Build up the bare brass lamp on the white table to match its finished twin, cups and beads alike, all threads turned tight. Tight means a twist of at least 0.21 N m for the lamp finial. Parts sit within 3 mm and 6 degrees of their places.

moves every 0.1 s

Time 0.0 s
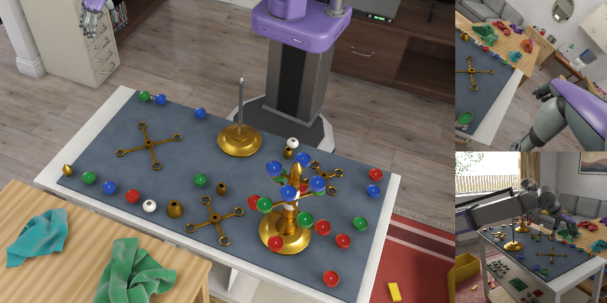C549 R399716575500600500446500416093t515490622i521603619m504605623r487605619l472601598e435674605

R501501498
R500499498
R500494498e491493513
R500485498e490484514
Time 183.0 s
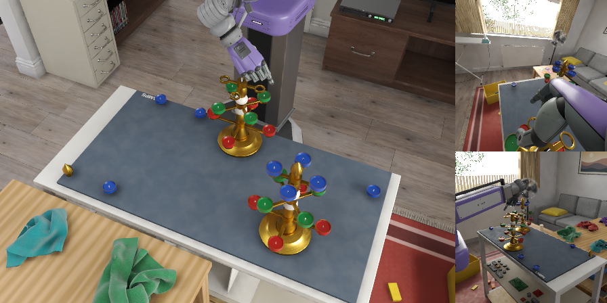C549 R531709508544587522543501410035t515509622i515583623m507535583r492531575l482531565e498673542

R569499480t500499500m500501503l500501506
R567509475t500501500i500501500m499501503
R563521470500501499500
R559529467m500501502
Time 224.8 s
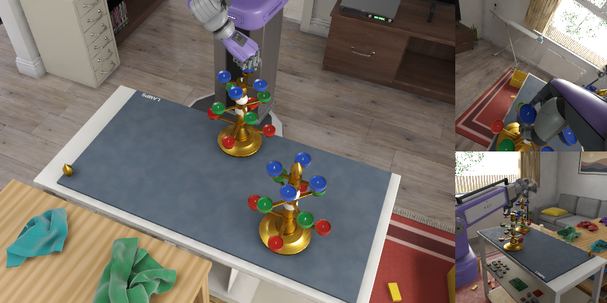C549 R517715524508598517589501454017t515520622i515571623m507532570r492529564l483531557e487671550

R499507502
R499505502
hold
hold
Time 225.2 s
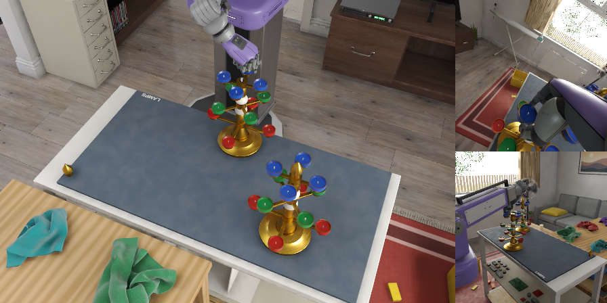C549 R517717524508598518589501454017t515520622i515571623m507532570r492529564l483531557e487673550

R499499501
hold
Rt500508499i501492499
R499499501500501500500t499500500i500499500r500500501l501500500
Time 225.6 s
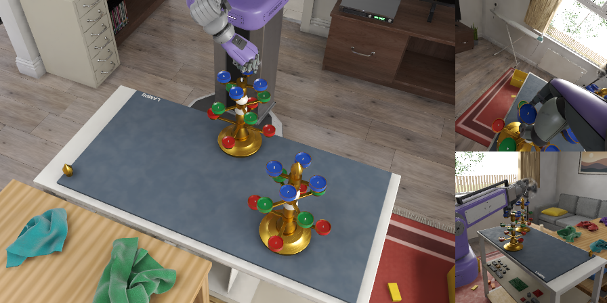C549 R517717524508598517589501454017t514520622i515571623m507532570r492529564l483531557e487673550

Rt500499500i500501500r500500501l500500501
R499499501500501500500r500500499l499500500
Rt501500500i500501500r500500499l500500499
Rt500499500l501500500
R497494499500503500500t500495500i500505500m500500501r500500501l501500501
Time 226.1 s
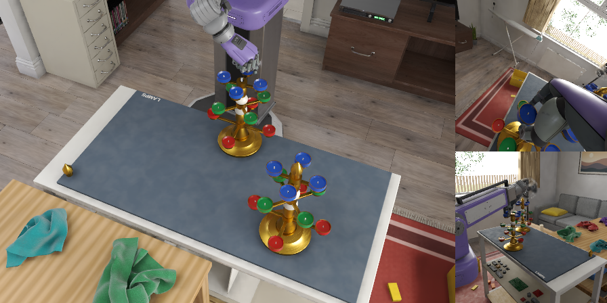C549 R516717524508598518588501453020t514518622i515573623m507532570r493529564l483531556e487673550

R492484497499509501500t500493500i500509500m500502505r499501507l500499505
R478476493498517501500t500495500m499502507r499500506l500501509
R460474491497524502500t501498500m499502509l500501506
R443480489497527502500m499502507r500501503l499502506
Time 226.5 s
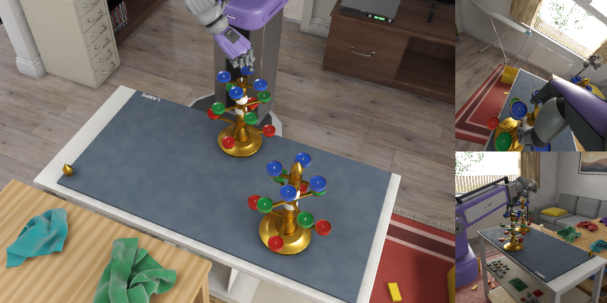C549 R510710521510598514578501437031t514512622i515582623m507534577r492529571l483531563e483667553

R434488490497528503500m500501504r500501503l500501506
R429497490498527503500m500501503r500501503l500501506
R427503490498525503500m500501503r499501503
R427509489498523503500m500501503r499501503
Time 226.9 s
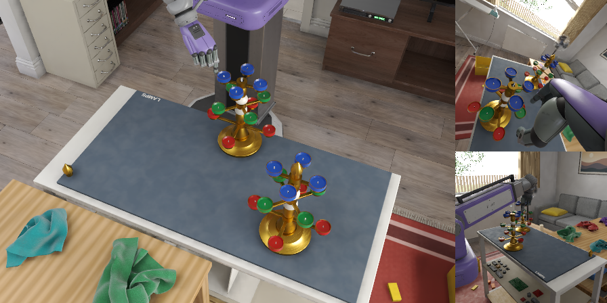C549 R485708516511599508552501415032t515512622i515582623m506536582r492531576l482532569e467665558

R428513486498522503500m500501503l500501502
R430518483499520503500
R432522479499518503500m500500502
R435526476499517503500
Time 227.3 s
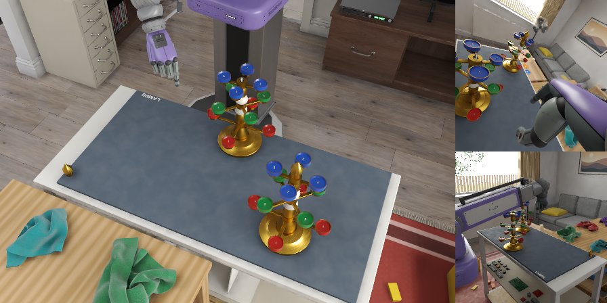C549 R459714509510599503528501404032t515512622i515582623m506536585r491531578l481532570e452669556

R437528474499516503500m500500502
R440531472500514503500m500500501
R442533470500513503500
R444535468499512502500
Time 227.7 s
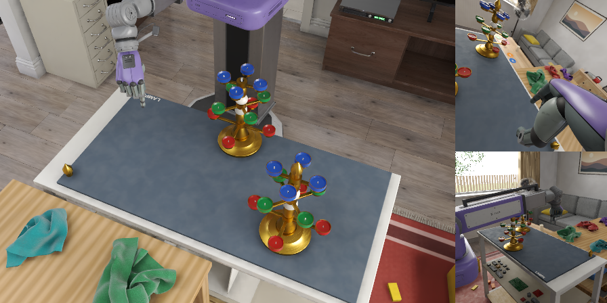C549 R436725498508600502510501400032t515512622i515582623m507536587r491532578l481532570e437678547

R446537467499511502500
R447539467499510502500
R447539467500511503500
R446539470500512503500
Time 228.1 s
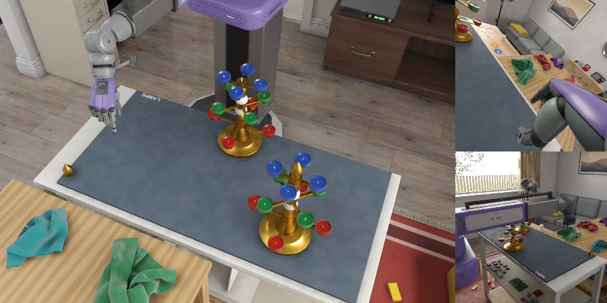C549 R419737487507600500498501400032t515512622i515582623m507536587r491532578l481532570e423689535

R444539473500513503500
R443540477500514502500
R441540481500516503500
R442539487500518503500
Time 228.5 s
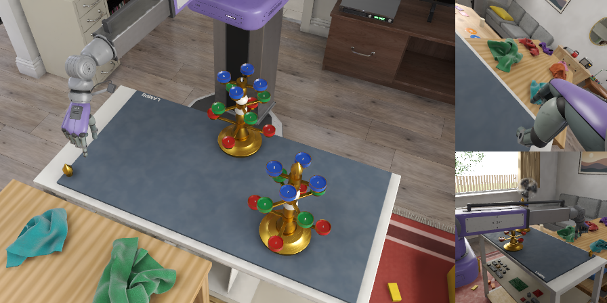C549 R399752477505600500481501402032t515512622i515582623m507536587r491532578l481532570e409702525

R445535494500518503500
R453529500500517503500
R464522504500514503500
R478514504500509502500
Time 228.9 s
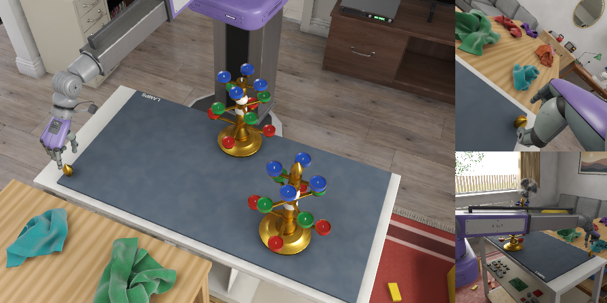C549 R378765474501600500458500409032t515512622i515582623m507536587r491532578l481532570e400712522

R489507504500505501500
hold
R499500501
hold
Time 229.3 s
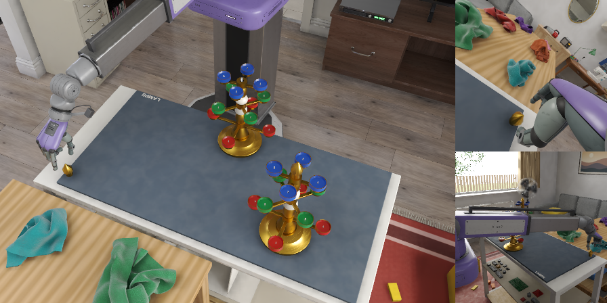C549 R375767475501600500454500411032t515512622i515582623m507536587r491532578l481532570e398713522

hold
hold
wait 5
R501510502t500503500i501496500
R501521502t500507500i501493500
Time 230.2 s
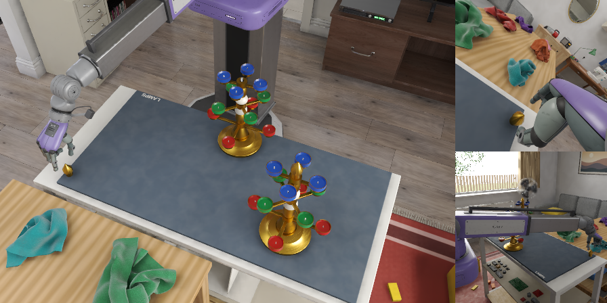C549 R375769475500600500454500411030t515514622i515580623m507536587r491532578l481532570e398714522

R501529501t500510500i500490500
R500527500t500509500i500490500
R501518501t500506500i500489500
R500507501t500504500i500495500
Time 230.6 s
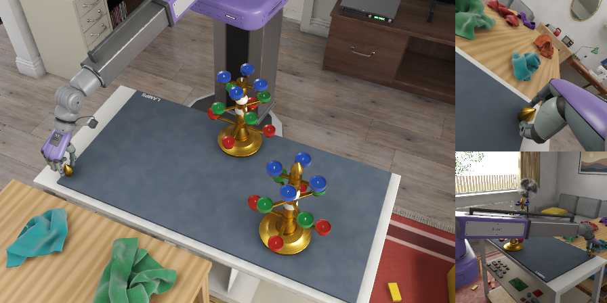C549 R375778475500600500454500411013t515523622i515568623m507536587r491532578l481532570e398723522

Rt500505500i500496500
Rt500503500i499500500
Rt499500500i500498500
Rt500505498i501492499m500500499r500499499l501500499
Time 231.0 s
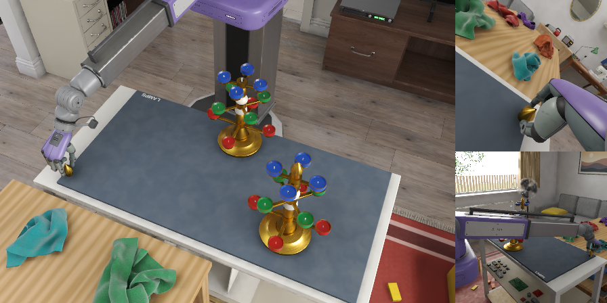C549 R375778475500600500454500411011t515525622i515567623m507536587r491531578l481532570e398723522

Rt501511496i502486497m500498496r500499496l502499496
Rt501515495i502484496
Ri502486497m500498496r500499496l502499496
Rt501516496i502486497m500498496r500499496l502500496
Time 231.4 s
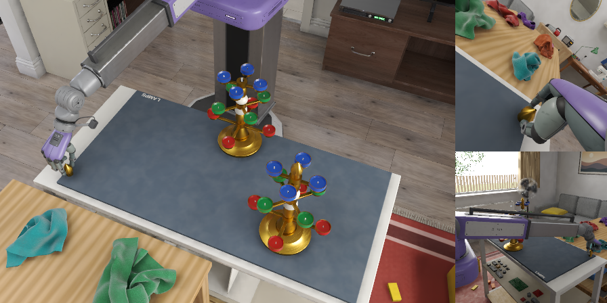C549 R375779475500600500454500411008t515526621i515564623m507534582r491530574l483531566e398723522

Rm500498496r500499496l501500496
Rm500499496r500499496l501499496
Rt502515496i502487497m500499496r500499496l501499496
Rt502514496i502488497m500499496r500499496l501500496
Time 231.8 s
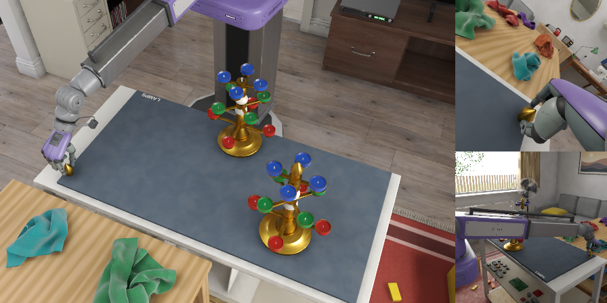C549 R375778475500600500454500411008t515525622i516563622m507532577r492529570l484530560e398723522

Ri502489497m500499496r500499496
R503493502t501513497i501489498m500499496r500500496
R509482503t502515496i502487497r500500496l500500499
R520469506i502485497m500500497
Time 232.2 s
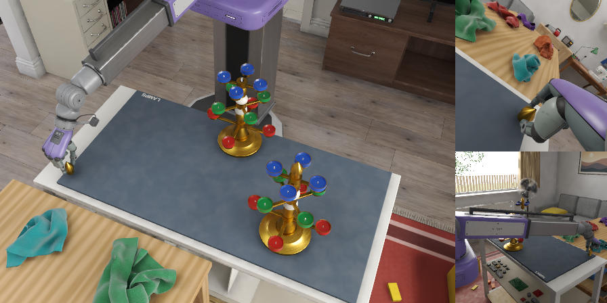C549 R377775475500600500454500411007t516526622i516565623m507531573r492528566l483531557e399721522

R533459509t501515495i502484496r500500497
R546453512500499500500i502484496m500501498r500500497
R555452515t501515496m500501498
R558455517500499500500
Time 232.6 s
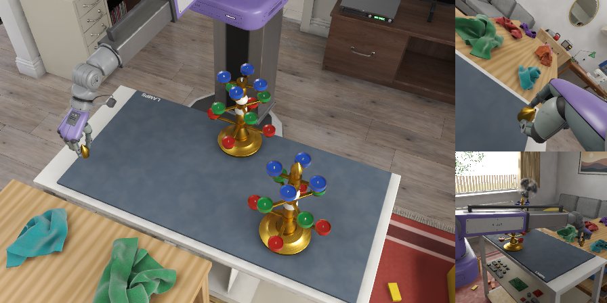C549 R391761479500600500454500411007t516526622i515564622m507532571r492528565l483531556e413708527

R561457517500499500500
R562459518
R563460518500498499500
R564461518
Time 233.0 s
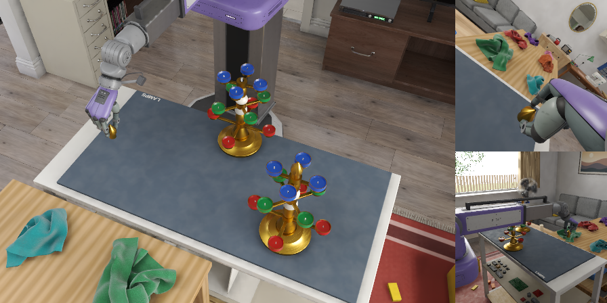C549 R417744486500600500456500410008t516526622i515564622m507533570r492528565l483531556e434695535

R565462518
R565462519500499500500
R565462519500498500500
R564463518
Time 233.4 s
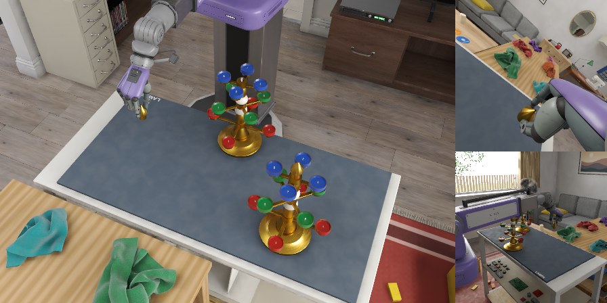C549 R438732493499600499457499410008t516526622i515564622m507533570r492528565l483531556e454684544

R565462518501498499500
R564462518
R564461518500498499500t501517495i502486497
R564461518
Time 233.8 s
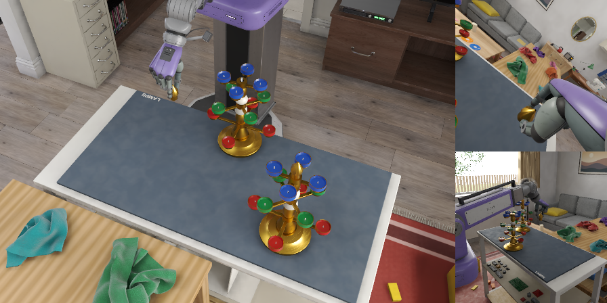C549 R464717500499600499459499409007t515526622i515564623m507533570r492528565l483531556e474673551

R563461517500498499500
R565462517t501515496
R565466516501498499500t502513496i502488497
R567476515t501513496
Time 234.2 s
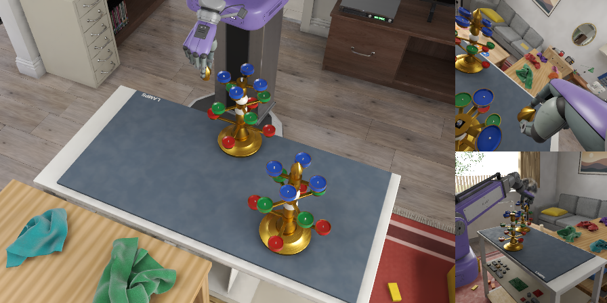C549 R488704507500600500460500408008t516526622i516564623m507533570r492528565l483531556e493662557

R566490513t501512497i501489498
R559501511500499499500t501514496i502486497
R547508508t501515495i502485496
R531508506
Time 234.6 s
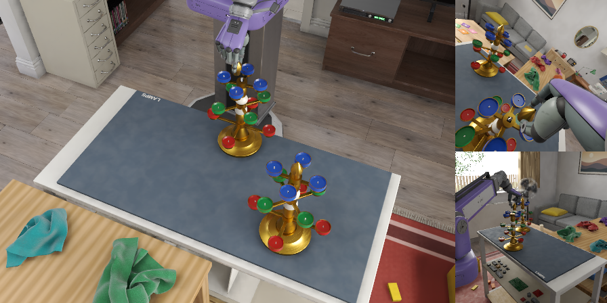C549 R509704510500600500461500408007t516526622i515564622m507533570r492528565l483531556e510661561

R517505503t501514496i502487497
R507501502t501515495i502485496
Rt501516495
hold
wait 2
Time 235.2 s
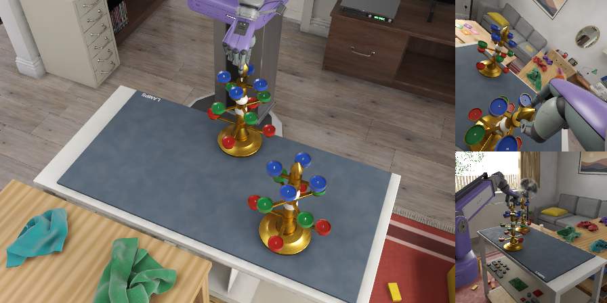C549 R512705511500600500462500408007t516526622i515565622m507533570r492528565l483531556e514662562

hold
hold
hold
R498499501
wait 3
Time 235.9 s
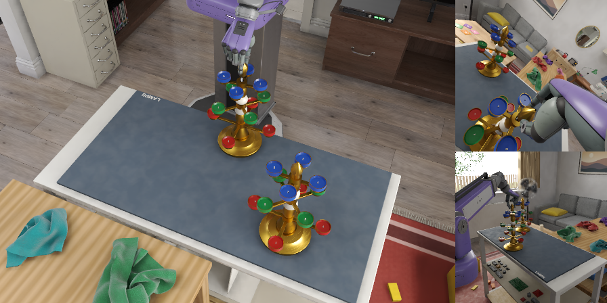C549 R512705511500600500462500408007t516526622i515565622m507533570r492528565l483531556e514662562

R499502500
R498506500
R498510500
R499512501
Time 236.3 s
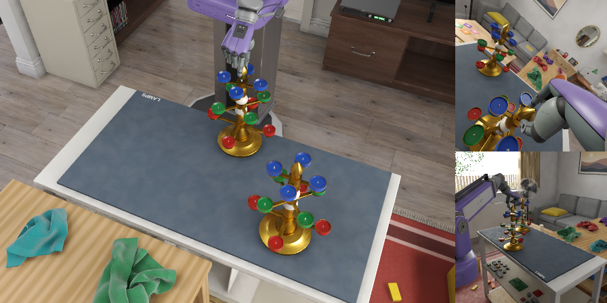C549 R512708511500600500462500408007t516526622i515565622m507533570r492528565l483531556e513664562

R499508501
R499503501
hold
hold
R499500501500506500500
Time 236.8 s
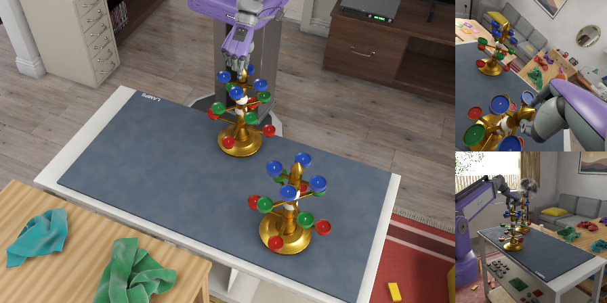C549 R512710511500600500461500408007t516526622i515565622m507533570r492528565l483531556e513666562

R499500502500515500500
R499500502500530500500
R499500502500543500500
R499500502500551500500
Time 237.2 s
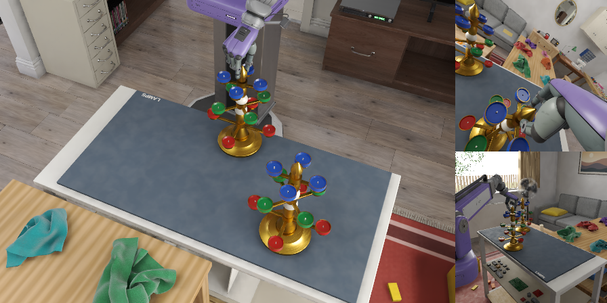C549 R511710511501600500434500425007t516527622i515565622m507533570r492528565l483531556e520666558

R499500502500554500500
R499500502501554500500
R500500502501551500500
R500500501501534501500
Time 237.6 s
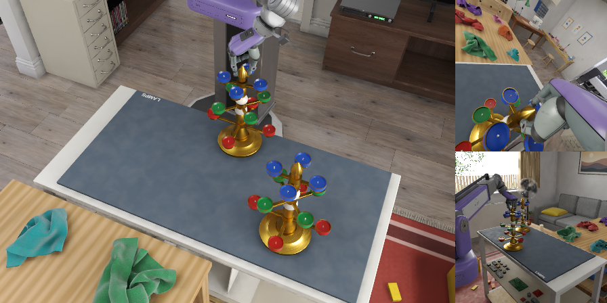C549 R511710511501600499400501490007t516527622i515565622m507533570r492528565l483531556e530665544

R499500501501516501500
hold
hold
hold
R500499501t501508498i501492499r500500499
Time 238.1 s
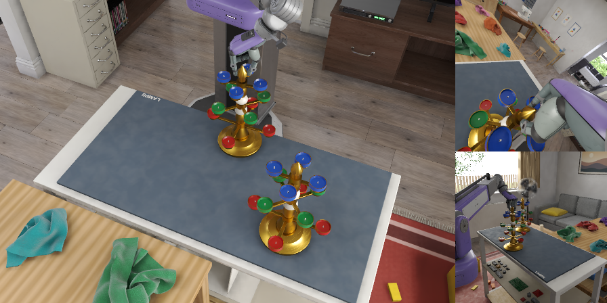C549 R511710511500600500400500498007t515526622i515565622m507533570r492528565l483531556e531665539

R500498500500494500500t500501500i500501500r500499500l500500499
R500499500500474500500t500499500r499500500l500500499
R500499500500451499500t500499500r500500499l500500501
R500499501500436499500t500499500i500500499r500501500l500500501
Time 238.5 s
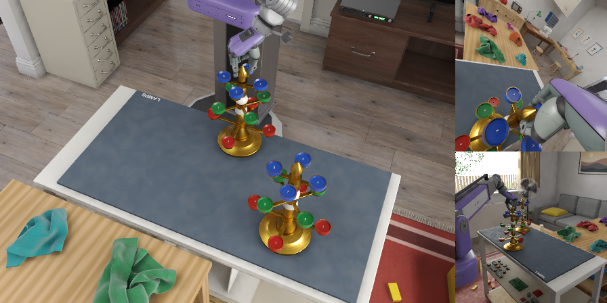C549 R512710511500600501408501460010t516525622i515567623m507532570r492528565l483531556e529665546

R500499501499431500500t500499500i500501500
R500499501499430500500t500498500i500501500
R500498501499431500500i501501500
R500498501499431499500i501501499
